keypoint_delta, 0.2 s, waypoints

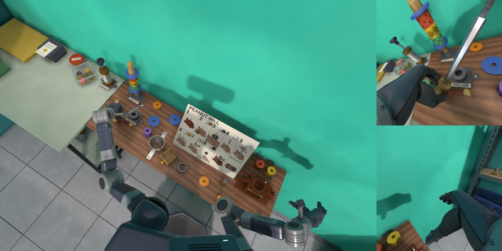R 612 982 100, 20 81 55, 98 -19 -8, 96, tips 15 -12 123, 21 106 124, 4 106 125, -13 107 122, -28 104 102. L -291 1141 583, 8 100 -2, 4 -2 -100, 23, tips 15 -28 124, 23 -67 125, 7 -66 125, -11 -43 56, -22 -42 51. Base. Camera 1245, 8 90 43, 100 -9 0

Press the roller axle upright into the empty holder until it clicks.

R500500500500500499500500499 L500490510533496522529496491t502476492i498512496m499512495r500500500l501501501 B500500500
